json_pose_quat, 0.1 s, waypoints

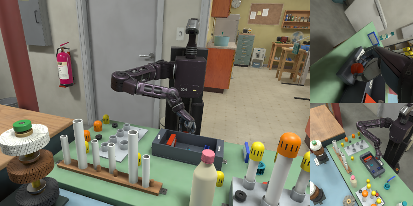R 374 -22 939, 28 -8 -96, 21 98 -2, 30, tips 12 16 105, 20 58 105, 5 59 105, -8 36 47, -18 35 43. Base. Camera 1281 -122 1451, -93 -6 -37, -8 100 3
{"arm": {"position": [0.374, -0.022, 0.939], "rotation": [0.144, 0.105, 0.984, -0.027], "gripper": 0.030, "thumb": [0.012, 0.016, 0.105], "index": [0.020, 0.058, 0.105], "middle": [0.005, 0.059, 0.105], "ring": [-0.008, 0.036, 0.047], "little": [-0.018, 0.035, 0.043]}, "base": [0.000, 0.000, 0.000]}

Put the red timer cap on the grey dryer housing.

{"arm": {"position": [0.374, -0.022, 0.954], "rotation": [0.141, 0.105, 0.984, -0.023], "gripper": 0.040, "thumb": [0.012, 0.013, 0.105], "index": [0.020, 0.065, 0.105], "middle": [0.005, 0.065, 0.105], "ring": [-0.008, 0.036, 0.049], "little": [-0.018, 0.034, 0.045]}}
